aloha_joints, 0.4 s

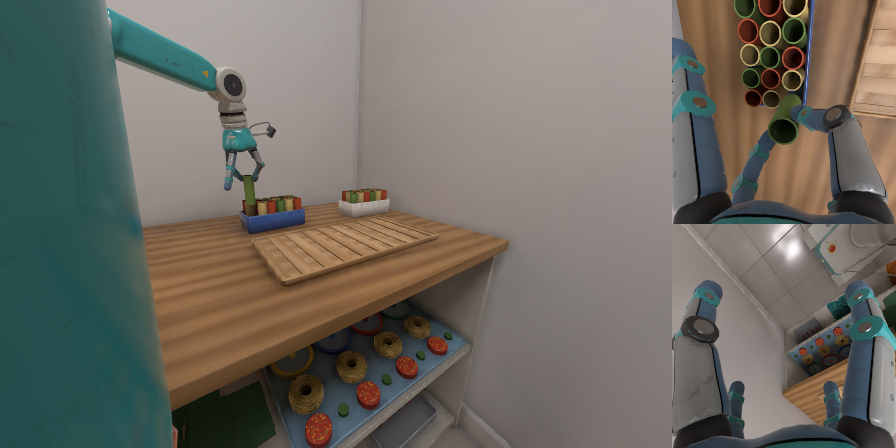R joints 147 53 -124 89 143 -82 -47, 450 -179 347, 0 0 -100, 0 100 0, 126, tips 0 -73 123, 72 0 123, 0 72 123, -72 0 123. L joints 86 117 -96 89 -79 67 -61, 349 707 161, 19 18 -97, 65 -76 -1, 22, tips 0 18 123, 89 0 114, 0 -18 123, -93 0 111. Torso joints 335. Base. Head 50 17. Camera 137 72 220, 61 74 -30, 77 -64 0
[1.506, 2.044, -1.681, 1.552, -1.380, 1.166, -1.062, 0.18, 0.000, 0.018, 0.123, 0.089, 0.000, 0.114, 0.000, -0.018, 0.123, -0.093, 0.000, 0.111, 2.568, 0.921, -2.156, 1.555, 2.497, -1.432, -0.823, 1.00, 0.000, -0.073, 0.123, 0.072, 0.000, 0.123, 0.000, 0.072, 0.123, -0.072, 0.000, 0.123, 0.335, 0.000, 0.000, 0.000, 0.880, 0.300]

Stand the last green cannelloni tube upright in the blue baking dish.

[1.451, 2.008, -1.727, 1.553, -1.383, 1.061, -1.043, 0.05, 0.000, 0.013, 0.121, 0.089, 0.000, 0.114, 0.000, -0.012, 0.120, -0.086, 0.000, 0.116, 2.568, 0.922, -2.156, 1.556, 2.497, -1.431, -0.823, 1.00, 0.000, -0.073, 0.123, 0.072, 0.000, 0.123, 0.000, 0.072, 0.123, -0.072, 0.000, 0.123, 0.335, 0.000, 0.000, 0.000, 0.878, 0.299]
